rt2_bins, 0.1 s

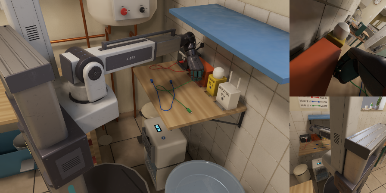R 681 -92 52, 9 -4 -100, -39 -92 1, 7, tips 14 37 122, 20 58 122, 4 59 123, -13 55 121, -27 54 107. Base. Camera -253 -761 722, 51 64 -58, 77 -63 -2

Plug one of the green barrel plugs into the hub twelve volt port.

0 128 128 128 128 128 128 255 128 128 128 128 128 128 128 128 128 128 128 128 128 128 128 128 128 128
